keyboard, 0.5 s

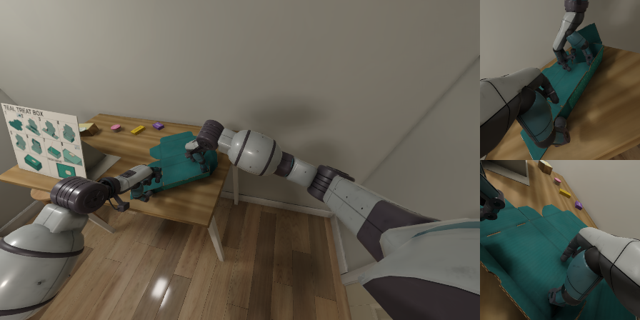R -204 566 524, -3 100 -3, -67 0 74, 45, tips 22 13 153, 22 103 154, 8 54 93. L -351 548 376, 4 98 21, -24 22 -95, 20, tips 24 -30 133, 25 -86 135, 8 -54 93. Base. Head -24 46. Camera 587, 0 72 70, 100 0 0

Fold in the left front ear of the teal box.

R> z7 thumb -1 1 0 index -1 2 1 L> d3 r3 w33 e24
